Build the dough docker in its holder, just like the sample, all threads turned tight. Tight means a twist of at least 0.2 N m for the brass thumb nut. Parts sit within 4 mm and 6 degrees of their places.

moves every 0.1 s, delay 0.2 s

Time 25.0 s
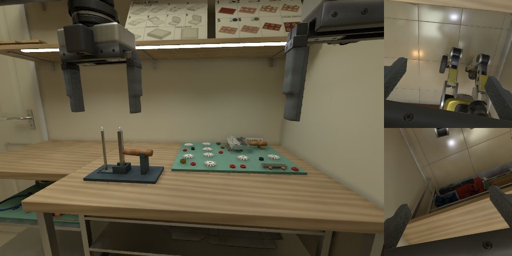C510 R546507286500600500402500521110e586478232 L464507314500600500598500479110e419486269 E513511

hold
R500498500 L500498500
R500494500e500494500 L500493500e500494500
R500487500e500486500 L500487500e500486500
R500481500e500480500 L500481500e500480500
R500476500e499479501 L500477500e501478500
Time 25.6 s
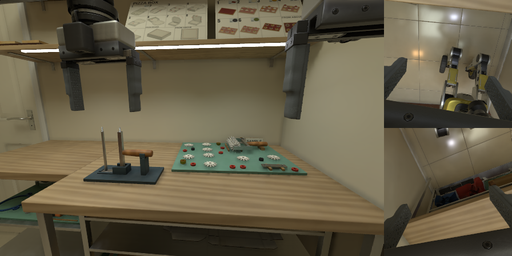C511 R546506286500600500402500521110e586479232 L464506314500600500598500479110e419486269 E513511

R500473500e498478501 L500473500e503477500
R500476500e499478501 L500476500e502478500
R500479500e500479500 L500479500e500479500
R500480500e500479500 L500480500e500479500
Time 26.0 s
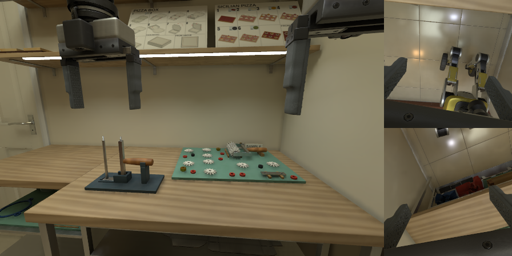C511 R546505286500600500402500521110e586479232 L464505314500600500598500479110e420486269 E513511

R500479500e500479500 L500479500e500479500
R500479500e500479500 L500479500e500479500
R500479500e500479500 L500479500e500479500
R500480500e500479500 L500479500e500479500
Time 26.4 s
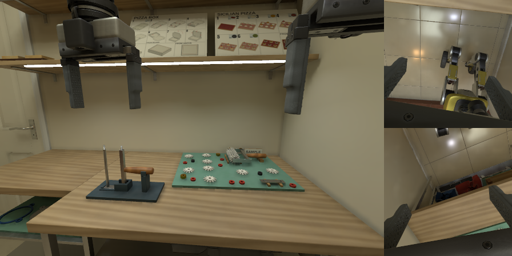C510 R546505286500600500402500521110e586479232 L464505314500600500598500479110e420486269 E513511

R500480500e501479500 L500480500e499480500
R500479500e500479500 L500479500e500479500
R500480500e500479500 L500480500e499479500
R500480500e500479500 L500479500e500479500
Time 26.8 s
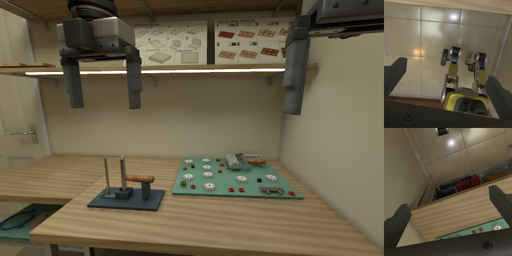C510 R546505286500600500402500521110e586479232 L464505314500600500598500479110e420486269 E513511

R500481500e501479500 L500481500e498480500
R500485500e503480499 L500486500e496481500
R500493500e502488499 L500493500
hold
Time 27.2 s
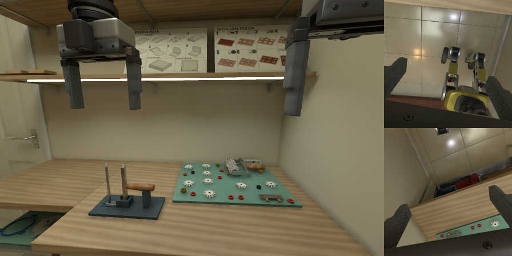C510 R546506286500600500402500521110e586479232 L464506314500600500598500479110e420486269 E513511

hold
hold
hold
hold
B500500503
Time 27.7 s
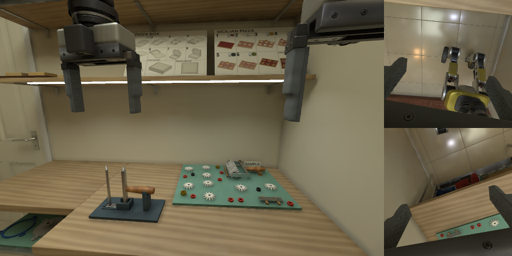C510 R546507286500600500402500521110e586478232 L464507314500600500598500479110e419486269 E513511

B500500509
B500500518
B500500528
L499500500 B500500538
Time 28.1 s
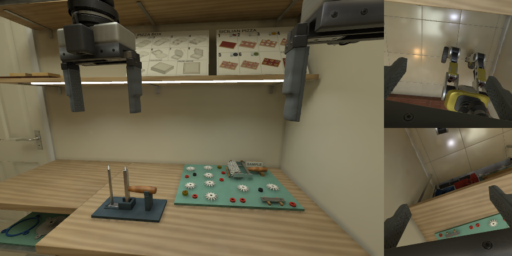C510 R546507286500600500402500521110e586478231 L464507314500600500598500479110e419486270 E513511

B500500546
B500500554
R499500500 B500500561
L499500500 B500500567
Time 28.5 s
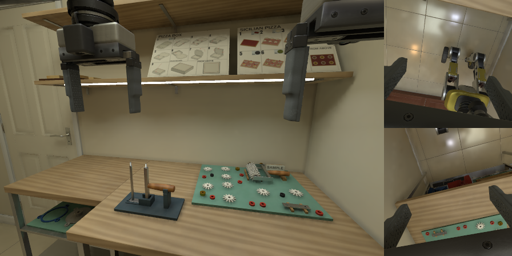C511 R546507286500600500402500521110e587478230 L464507314500600500598500479110e420486271 E513511

B500500572
B500500577
R500499500 B500500580
B500500582
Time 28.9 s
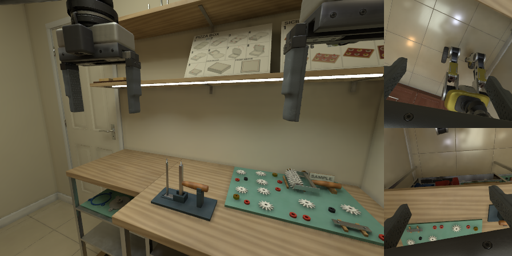C511 R546507286500600500402500521110e587478229 L464507314500600500598500479110e420486271 E513511

B500500583
L500500499 B500500583
B500500582
R500500500 B500500580
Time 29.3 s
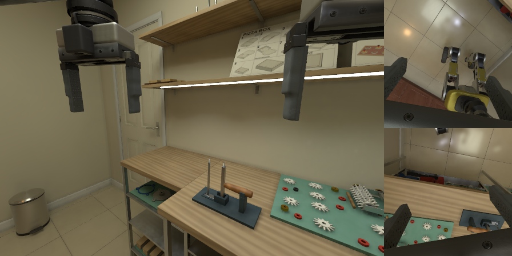C511 R546507286500600500402500521110e587478229 L464507314500600500598500479110e420486272 E513511

B500500577
B500500572
B500500567
B500500560
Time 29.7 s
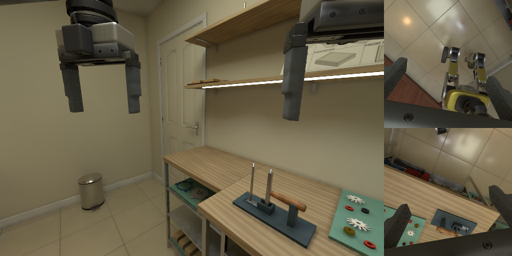C511 R546507286500600500402500521110e587478230 L464507314500600500598500479110e420486271 E513511

B500500553
B500500545
B500500537
L501500500 B500500528
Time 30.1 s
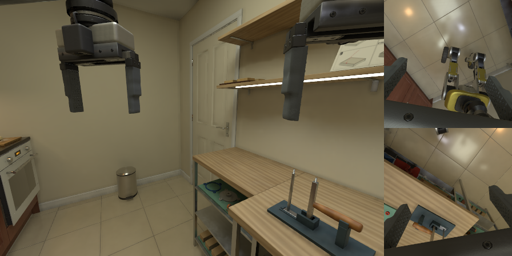C511 R546507286500600500402500521110e586478230 L464507314500600500598500479110e420486270 E513511

B500500519
R501500500 L501500501 B500500509
L501500501 B504500500
B512500491
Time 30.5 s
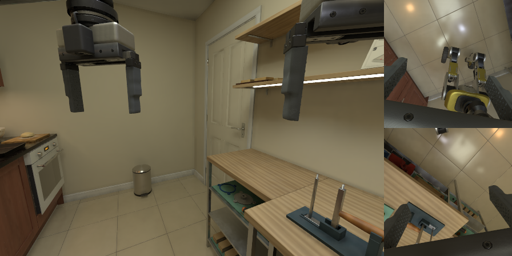C510 R546507286500600500402500521110e586478232 L464507314500600500598500479110e419486269 E513511

R501501501 L501500501 B524500482
R501501502 B535499474
B545499468
B553498462
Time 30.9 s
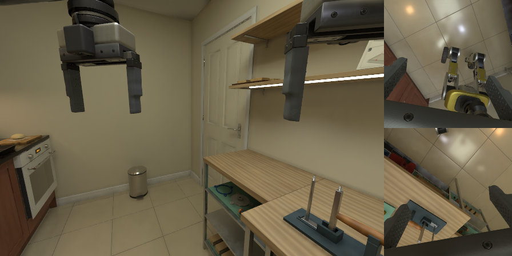C510 R546507286500600500402500521110e586478231 L464507314500600500598500479110e418486267 E513511

R501500500 L501500501 B560498457
B565497453
B567497451
B568497450
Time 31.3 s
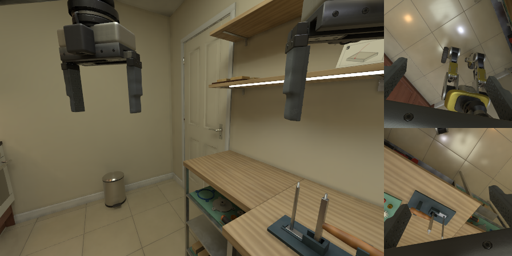C510 R546507285500600500402500521110e586478230 L464507314500600500598500479110e418485264 E513511

L501500500 B566497451
R500500500 B563497454
B558497458
B551498463
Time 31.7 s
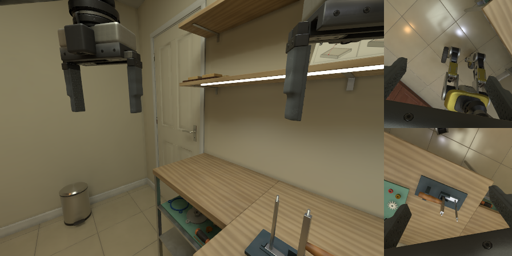C511 R546507285500600500402500521110e586478229 L464507314500600500598500479110e418485264 E513511

B542499469
B531499476
B521500484
L498499497 B510500493
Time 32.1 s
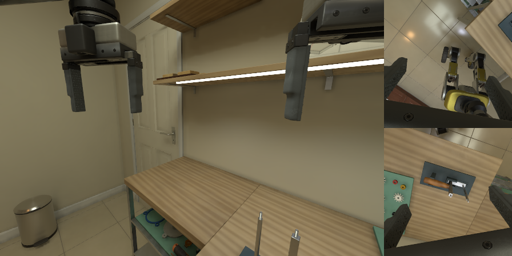C511 R546507285500600500402500521110e586478230 L464507314500600500598500479110e418485266 E513511

hold
hold
hold
hold
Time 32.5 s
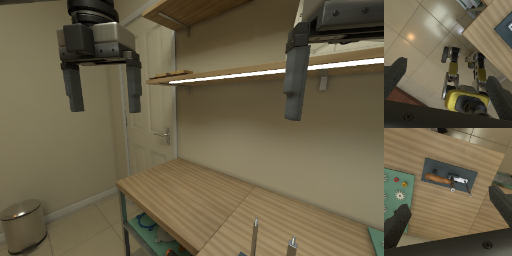C511 R546507285500600500402500521110e587478232 L464507314500600500598500479110e419485269 E513511

hold
R499500500 L500500500
hold
hold
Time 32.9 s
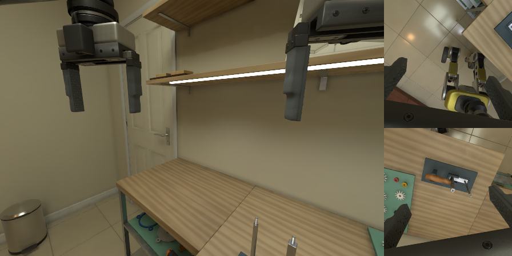C511 R546507285500600500402500521110e587478232 L464507314500600500598500479110e419486269 E513511

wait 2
E495502
E476510
E446524
E412539
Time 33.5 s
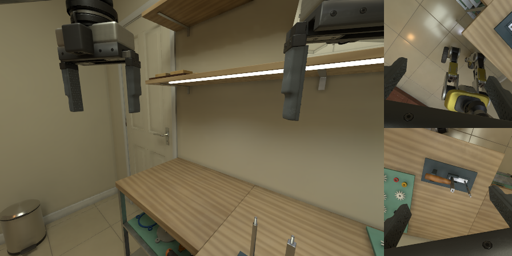C511 R545506286500600500402500520110e586478233 L463507314500600500598500480110e418485268 E512511

E382553
E364561
E359563
E369558
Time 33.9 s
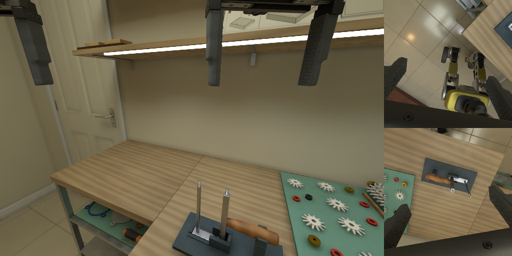C520 R519502297500600500401500483110e577473262 L433502293500600500599500517110e408481234 E491520

E391548
E425533
hold
hold
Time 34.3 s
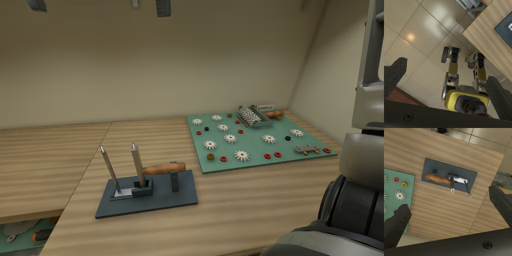C534 R479495295500600500424500435110e546467295 L407495248500600500576500565110e415474184 E460534

hold
hold
hold
hold
hold
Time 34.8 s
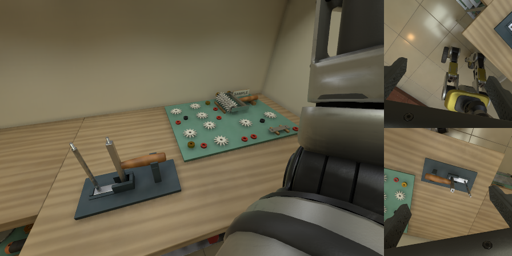C536 R472494293500600500431500428110e539466299 L405494239500600500569500572110e419473176 E454537

R502504508500508500460e502503507
R504508517500516500460e505507513
R506511524499521500460e507509515
R507512526499524499465e507510516
R508513529499528499500e508510516
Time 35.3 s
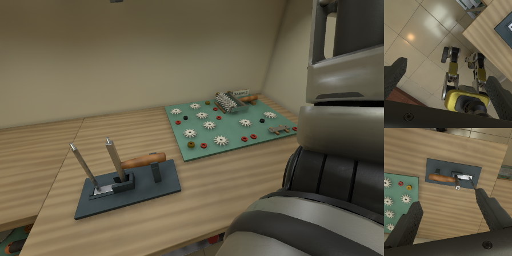C536 R473496298500600500421500439070e540467302 L405494239500600500569500572110e419473176 E454537

R509514532498531499500e509513519
R509516535497534499500
R509518537497536500500e511515518
R510519539496539500500e512517519
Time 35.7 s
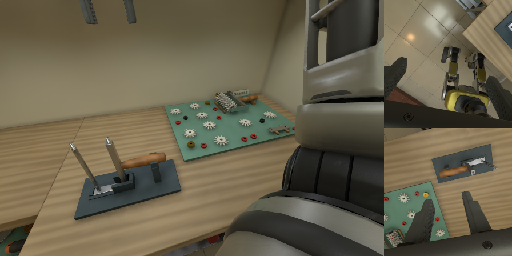C536 R477502310501600497403500478040e544472309 L405494239500600500569500572110e419473176 E454537

R510519541495540501500e513520520
R510520544494542502500e514521520
R509520545493543504500e516525521
R509521545493544505500e518525518
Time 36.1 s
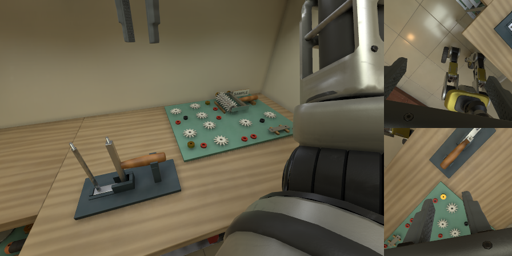C536 R481510327496600491406500534040e548479317 L405494239500600500569500572110e419473176 E454537

R509521546493544507500e520527516
R508520546494544509500e522526512
R508520547495544511500e523529511
R507519547497543512500e525530509
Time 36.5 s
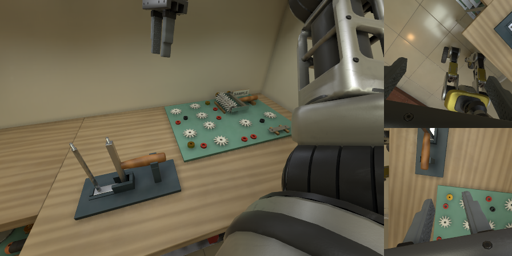C536 R485519347480597487446500584040e556490325 L405494239500600500569500572110e419473176 E454537

R507519547499541513500e525530507
R507517545501539514500
R508516544502538514500
R508514541504535513500e519524500
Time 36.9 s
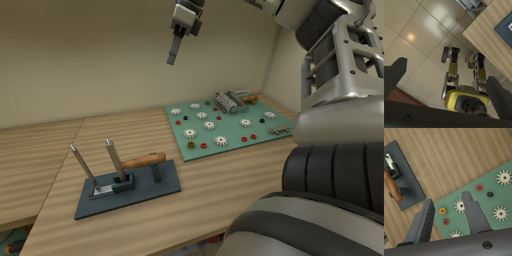C536 R488528367459591502505500600040e565502329 L405494239500600500569500572110e419473176 E454537

R508514539505532512500
R508512536507529511500
R507511532507527509500
R507509527507523508500
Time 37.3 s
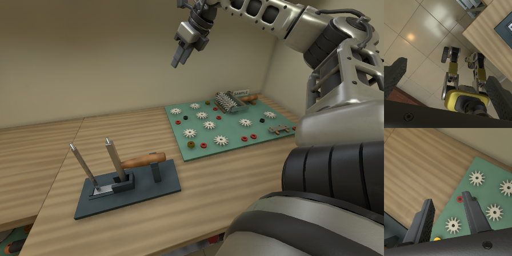C536 R491534384451581531553500585040e574512329 L405494239500600500569500572110e419473176 E454537

R506508523506519506500
R504504514504511503500
R501501505502504501500
hold
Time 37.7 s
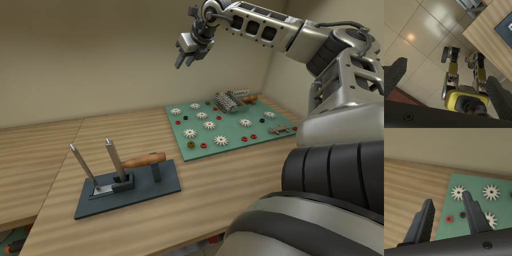C536 R494537395456573553577500564040e577516329 L405494239500600500569500572110e419473176 E454537

hold
R507504500500501500496
R515508500
R529515499501502501500
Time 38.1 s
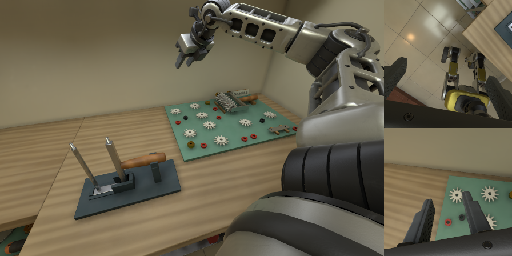C536 R494537396456572554577500563040e577516329 L405494239500600500569500572110e419473176 E454537

R541522499502504501500
R552528499502505501500
R557531499502505501500
R559533499502505502500
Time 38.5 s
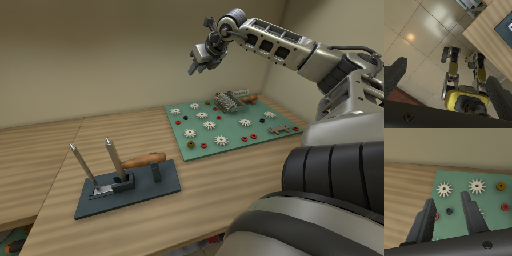C536 R508545396458570557580499560036e585526325 L405494239500600500569500572110e419473176 E454537

R560533499502505501500
R560533500501505501500
R560532499502505501500e514538463
R560532499502505501500e510535464
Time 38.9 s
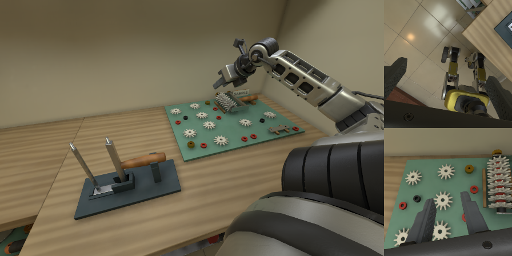C536 R533558395461567563584500554036e597546312 L405494239500600500569500572110e419473176 E454537

R560532499502505501500e507529466
R560533499502505501500e505523468
R559532499502505501500e502520472
R554529499502505501500e500516478
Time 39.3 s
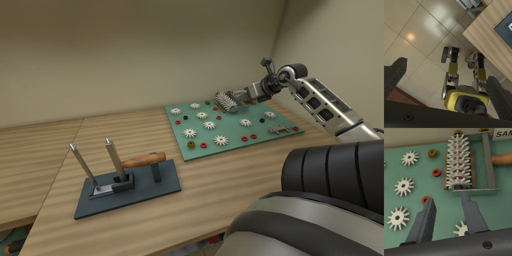C536 R559572395464565567588500548036e602561297 L405494239500600500569500572110e419473176 E454537

R547525500502504501500e499512484
R534518500501503501500e499508490
R521511500501502501500
R510505500
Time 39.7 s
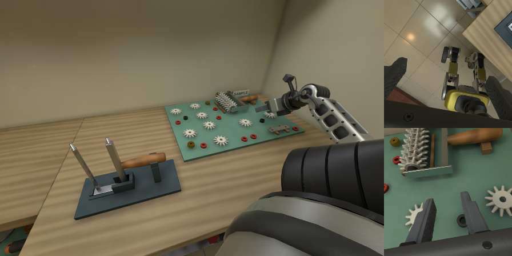C536 R581584395467562571591500542036e603568287 L405494239500600500569500572110e419473176 E454537

hold
hold
hold
R498505499
R496510498
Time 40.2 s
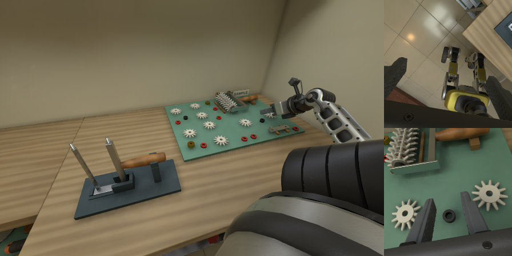C536 R584586395467561572591500541036e602569285 L405494239500600500569500572110e419473176 E454537

R496516498500501499500
R497519499
R498518499
R499513499e496506499
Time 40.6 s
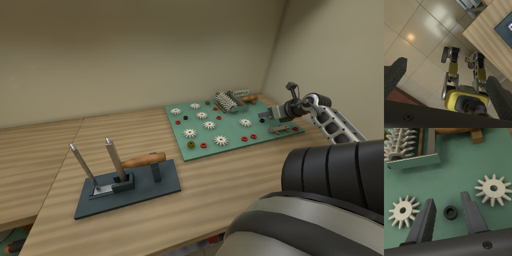C536 R583591394468562572592500540036e602570284 L405494239500600500569500572110e419473176 E454537

R500508500
R500504500
R500501500
hold
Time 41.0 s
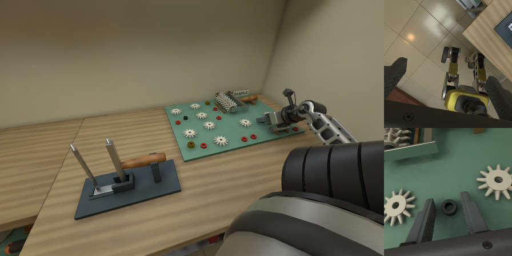C536 R583596394469562572592500540036e601573283 L405494239500600500569500572110e419473176 E454537

R500500500500500500478
hold
hold
hold
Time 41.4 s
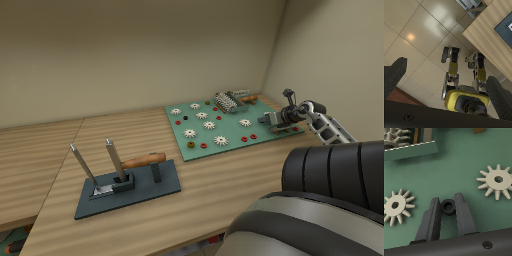C536 R583596394469562572592500540020e601573283 L405494239500600500569500572110e419473176 E454537

R500500500500500500492
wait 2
R499493500
R496484499
R484475496
R471470492e503495501
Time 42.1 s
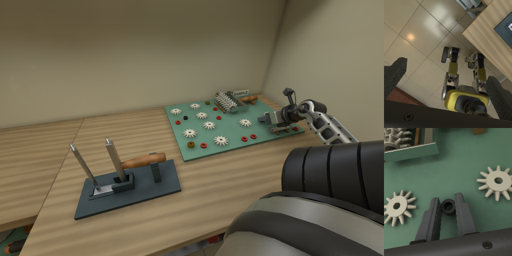C536 R582594394469562572592500540020e601572283 L405494239500600500569500572110e419473176 E454537

R456471488499499500500e501497503
R446473485e500497506
R441475483500499500500e500496509
R440476481e499495514
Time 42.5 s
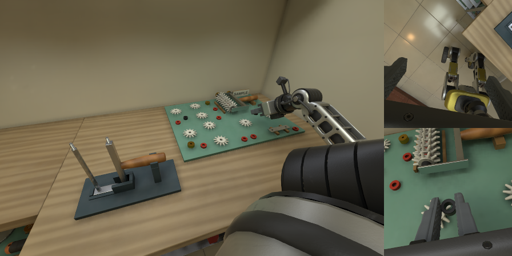C536 R568582390468562572591500541020e602570284 L405494239500600500569500572110e419473176 E454537

R440476480500499501500e498492520
R439476479e496488526
R439477478e495483532
R441477476500499500500
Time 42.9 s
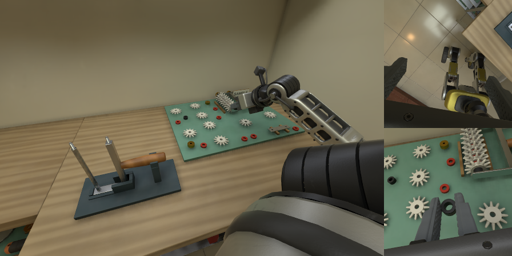C536 R543572382468562572591500541020e602567289 L405494239500600500569500572110e419473176 E454537

R442478474e496455541
R442478473e490441546
R441480471499499501500e478437548
R442481469499499501500
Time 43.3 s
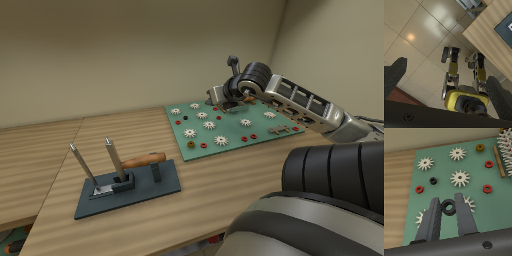C536 R518562371467562572591499542020e600555305 L405494239500600500569500572110e419473176 E454537

R443482466
R444483464500499500500
R445484462
R447486460e432444519
